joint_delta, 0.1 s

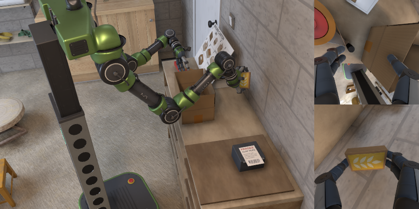R joints 6 30 99 -3 -107 -41, 741 -244 276, 79 29 -54, 36 49 79, 79, tips 0 -48 145, 12 49 147, -12 48 147. L joints 13 30 74 71 -107 92, 641 181 149, 7 -48 -88, -8 -88 47, 99, tips 0 59 145, 12 -58 146, -12 -58 147. Torso joints 669. Base. Camera -179 -1281 1193, 30 73 -61, 90 -44 -8

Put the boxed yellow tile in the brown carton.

R431509503421527231485t500511500i500490500m500490500 L500500500500500500501t500500500i500500501m500500500 B500500500
